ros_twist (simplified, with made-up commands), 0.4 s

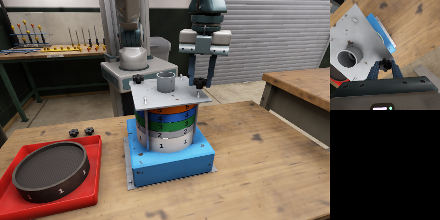R 631 -69 298, 0 0 -100, 76 65 0, 33. Base. Camera 943 -386 461, -72 48 -50, 55 83 1

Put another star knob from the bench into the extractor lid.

twist: {linear: {x: 0.000, y: 0.000, z: -0.011}, angular: {x: 0.00, y: 0.00, z: 0.00}}
gripper: {position: 0.000}
cmd_vel: {linear: {x: 0.000, y: 0.000}, angular: {z: 0.000}}
